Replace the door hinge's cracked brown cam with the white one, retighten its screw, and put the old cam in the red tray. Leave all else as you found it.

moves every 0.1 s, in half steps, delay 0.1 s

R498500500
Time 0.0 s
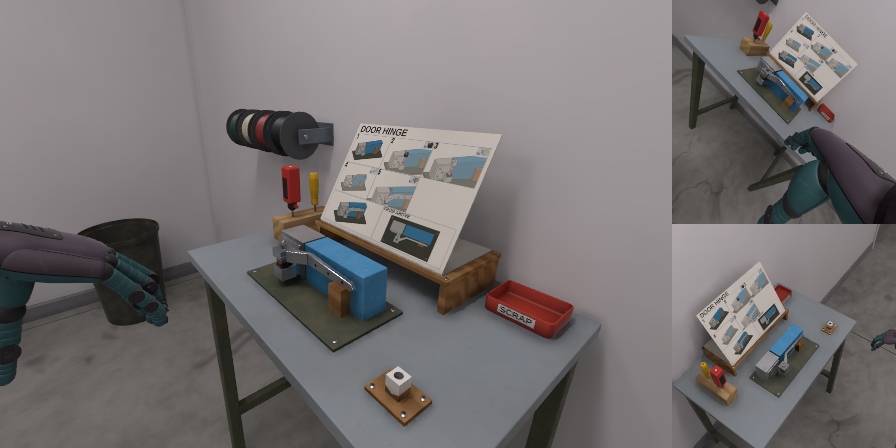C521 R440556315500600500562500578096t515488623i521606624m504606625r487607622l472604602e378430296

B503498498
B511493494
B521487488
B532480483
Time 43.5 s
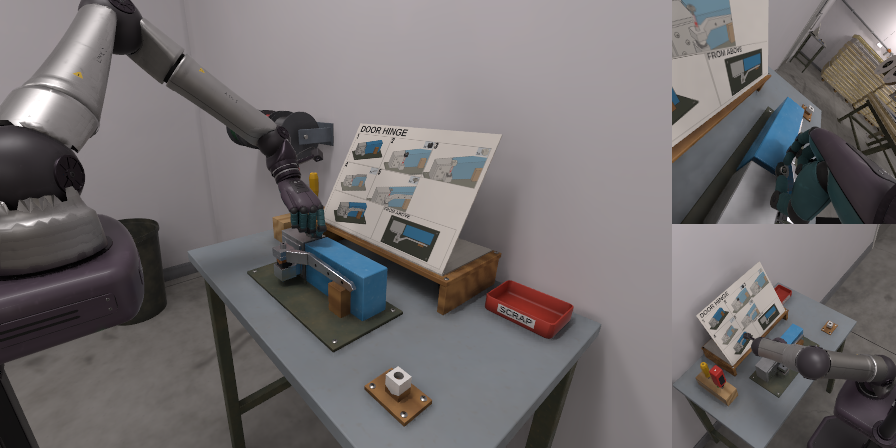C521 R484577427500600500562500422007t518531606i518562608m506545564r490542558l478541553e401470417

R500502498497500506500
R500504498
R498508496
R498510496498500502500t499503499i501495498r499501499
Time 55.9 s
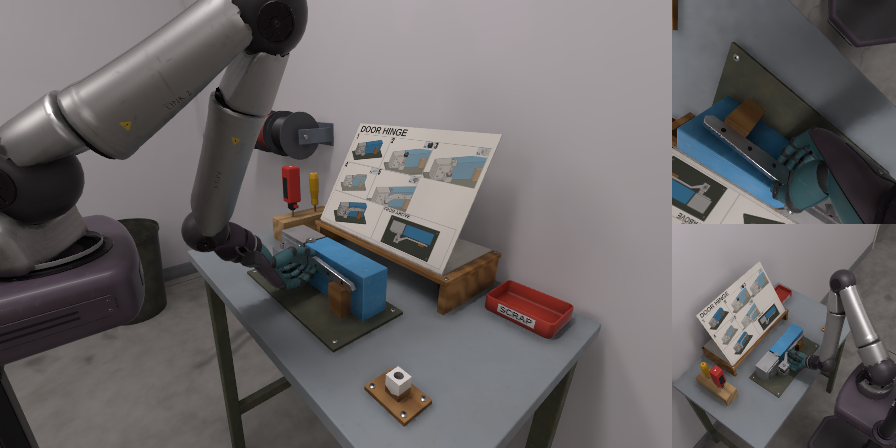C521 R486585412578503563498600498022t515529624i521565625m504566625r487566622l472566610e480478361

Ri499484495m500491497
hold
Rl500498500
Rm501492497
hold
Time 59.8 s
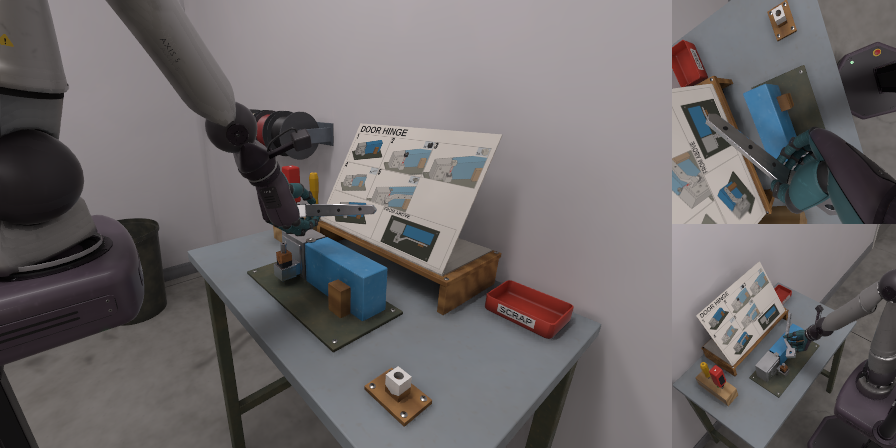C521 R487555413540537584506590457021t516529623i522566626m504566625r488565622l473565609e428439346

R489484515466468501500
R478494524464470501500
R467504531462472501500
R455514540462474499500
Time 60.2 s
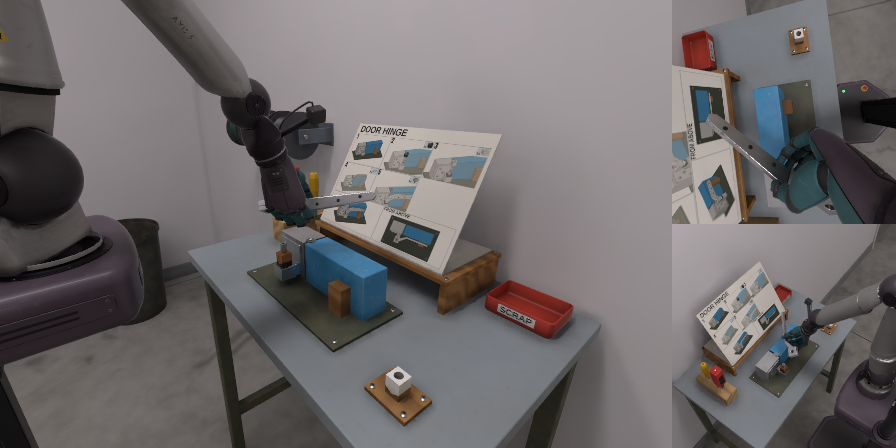C521 R485553415523554581515580442021t516529623i522566626m504566625r488565622l473565609e423438349

R448522547460476498500
R440528552460476498500
R438532552460476498500t498525491r501494498
R435534554460476498500e543522570
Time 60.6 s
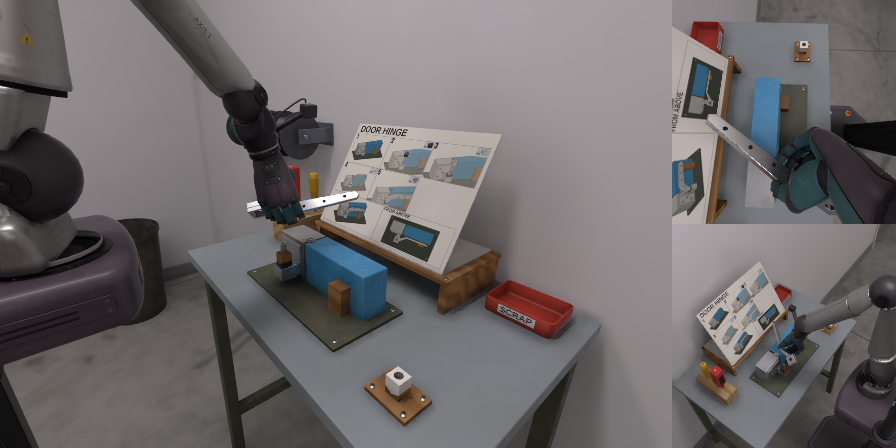C521 R476557422512571569525565428021t516529623i522566626m504566625r488565622l473565609e426439357

R435534554460476498500e543528578
R433534556460476498500e542534585
R435534554460478498500
R433534554460478498500
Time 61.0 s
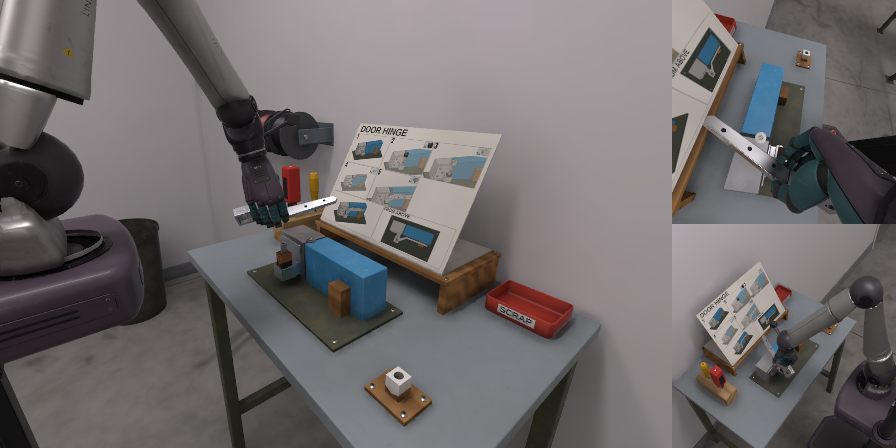C521 R465564431505586551537546419021t515528624i522565625m504565625r488565622l473565609e433443369

R433536554460476498500i498485495m500493498
R433536556460476498500t500527490
R433536556460476498500
R435536554460478498500e502572608
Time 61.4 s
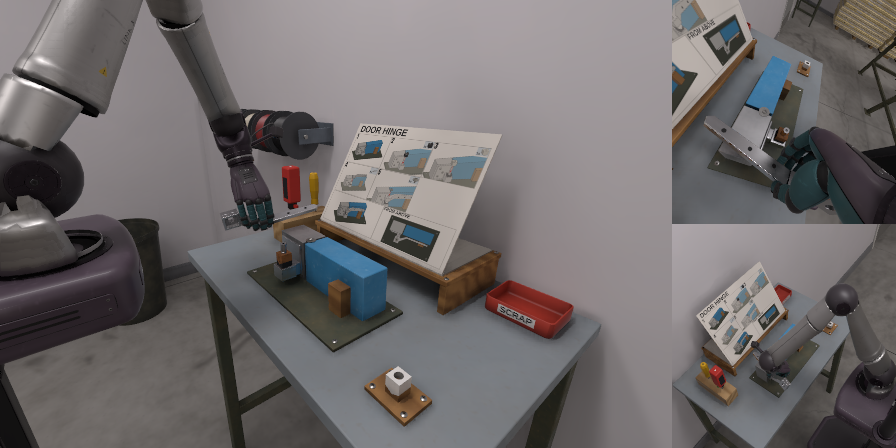C521 R454571440501595530548526416021t515528624i520565625m504565625r488565622l473565609e436451386

R436540552462478497500e495578605
R446558545468480499500
R457580534474484498500
R472594519484490499500
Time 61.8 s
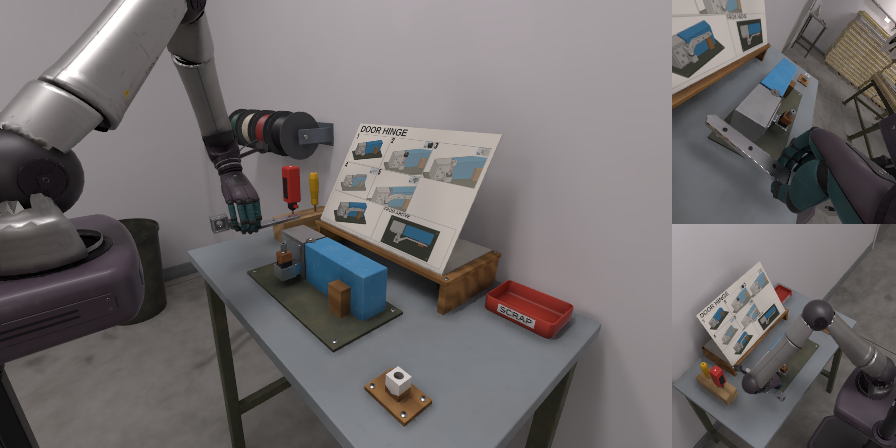C521 R444578449500600508559506420021t515528624i520565625m504565625r488564622l473565609e436463404

R487596507
R496580500e504560542
R500562496e507548530
R500544498e506536522
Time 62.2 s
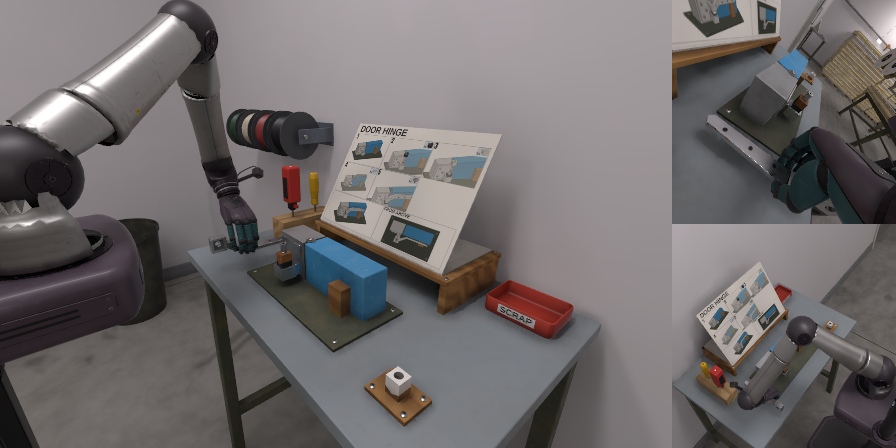C521 R440595451500600500563500422021t515528624i520565625m504565625r488564622l473565609e435476415

R500532498e503528516
R498518498
R500508496
hold
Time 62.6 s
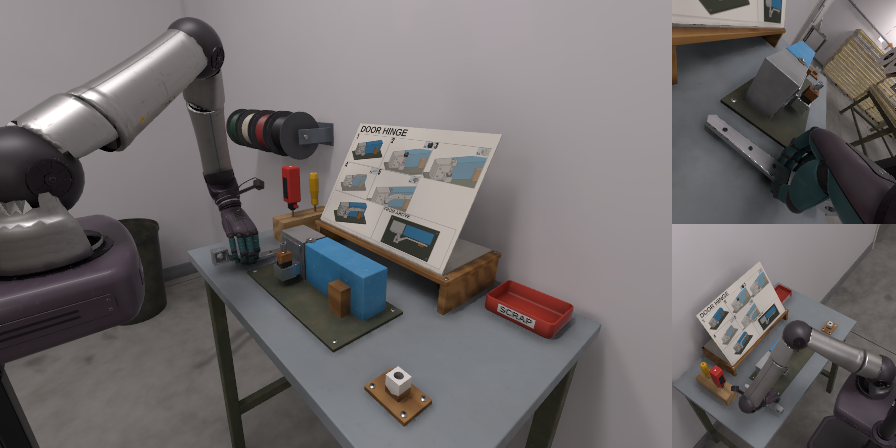C521 R440602451500600500563500422021t515528624i520565625m504565625r488564622l473565609e436481418

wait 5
Rt501527490i501485495r500495498l499499500
hold
hold
R500498498t500514496i499492498m500496499r500498499
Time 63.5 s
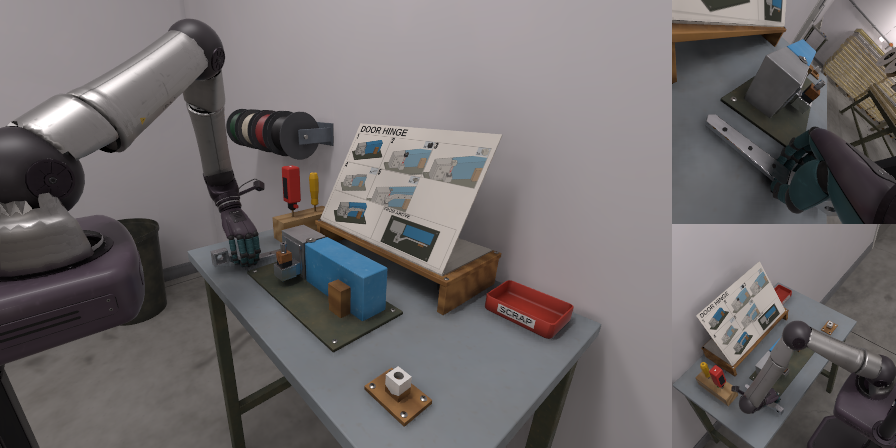C521 R440602451500600501563500422021t515528624i521565625m504565625r488564621l472565609e436481418

Rt499500500i499500500m500500501r501500500l501500500
Rt500498500i499502500m500502500r500502500l500502500
R500498496t500497500i500504500m500505500r500505500l500505500
Rt500491500i500511500m500511500r500510500l500513500
Rt500489500i500511500m500511500r500511500l500512500
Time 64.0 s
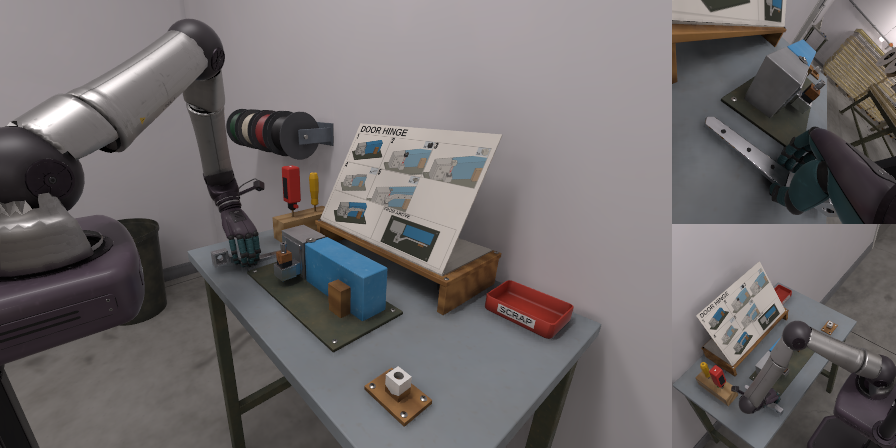C521 R440602451500600500563500422029t515524624i520568625m504568626r488568621l472568609e436481418

Rt500492500i501507500l500509500
Rt500498500
hold
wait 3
R502478496t500504500i500498500m500499500r499498500l500498500
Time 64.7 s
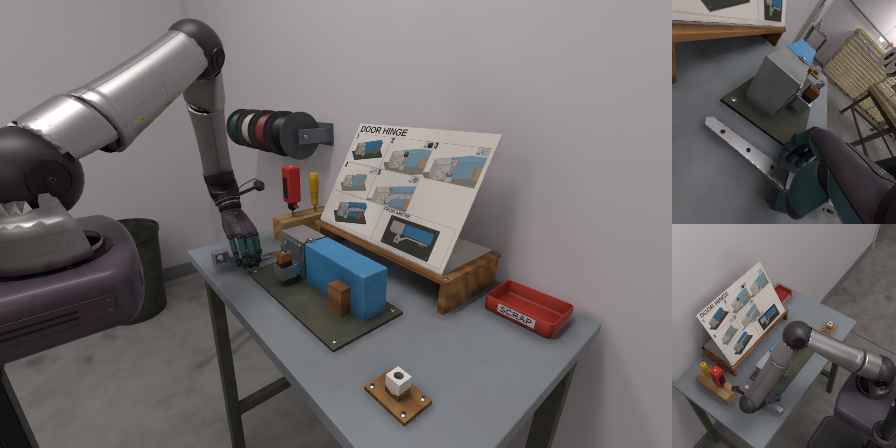C521 R440602451500600500563500422046t515516624i521577626m504578626r488578622l472580610e436481418

R502454496t500509499i500496499m500497499
R503422494t501513498i500493499m500496499
R505400490t500498500i500501500m500499500e498436456
R509384485i500502501e499428444
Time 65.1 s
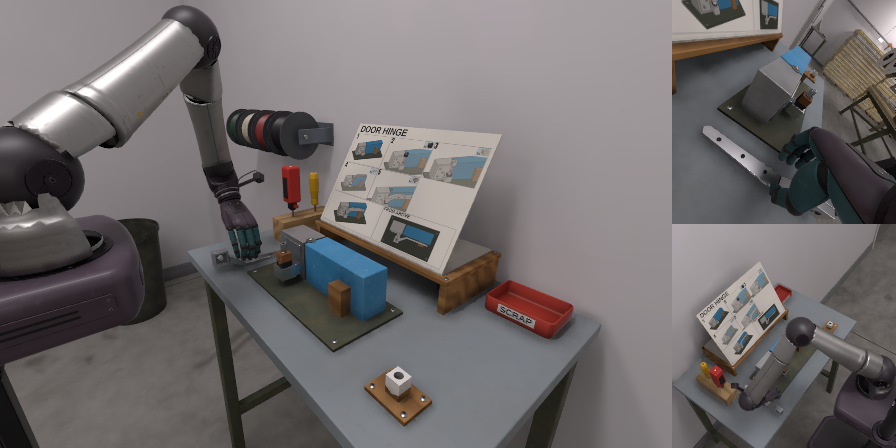C521 R441594450500600501563500422032t516526623i521572625m504575625r487576622l472578610e435477416

R518380478e500426436
R535390463i500501500e501428428
R551408447e507432423
R570436429e513442425
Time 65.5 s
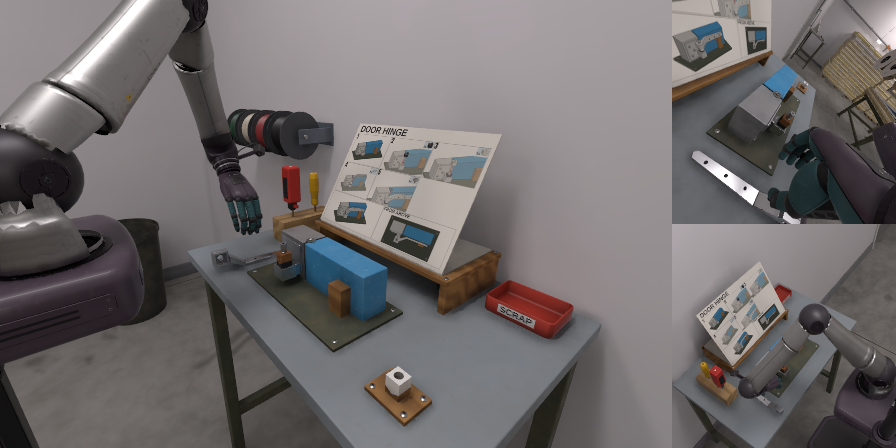C521 R444575447500600501563501422042t515518624i521575626m504575625r487576622l472578610e435464405

R583460418e518454428
R588478412e518464434
R589488414
R577494423
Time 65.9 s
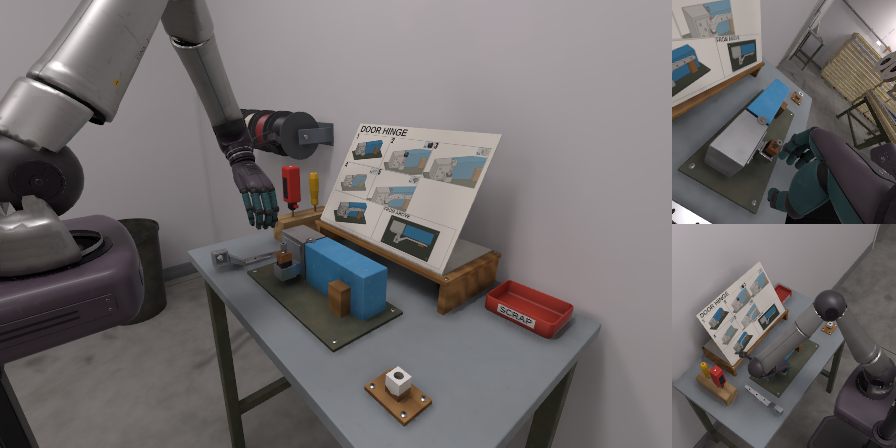C521 R458568434500600501563501422042t515518624i521575625m504575625r487576622l472578610e438455392

R564500436
R544514454
R527526469
R513526483498500500500
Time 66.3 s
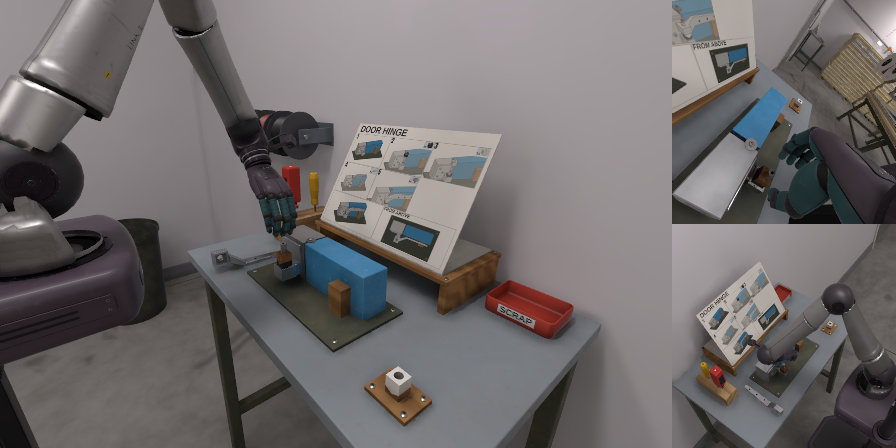C521 R468569424500600501563501422042t515518624i521575625m504575625r487576622l472578610e440452385

hold
hold
hold
hold
R498516498
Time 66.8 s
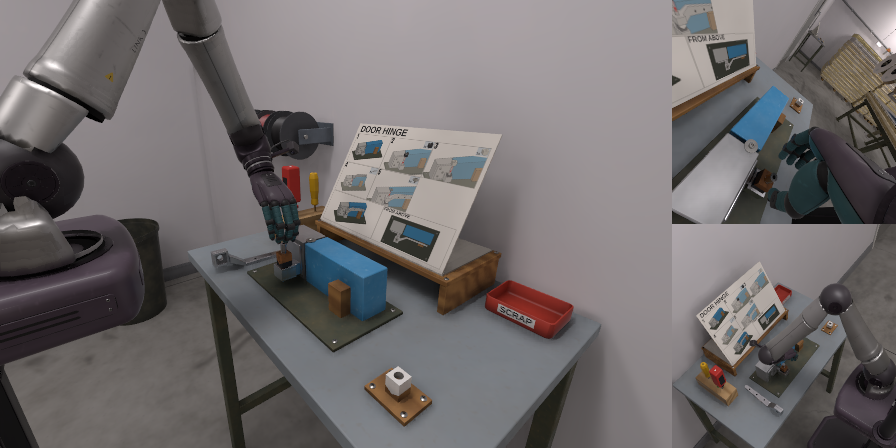C521 R470572423500600500563500422042t515518624i521575625m504575625r487576622l472578610e441453386

R498534498500500498500
R498548498e521528528
R498552498
R500550496
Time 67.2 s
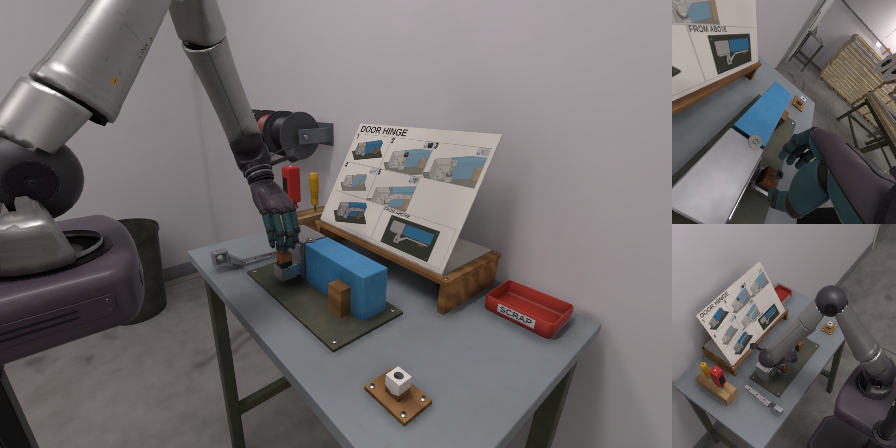C521 R469578423500600500563499422042t515518624i521575625m504575625r487576622l472578610e443456389

R500546496
R500530498
R498516498
hold
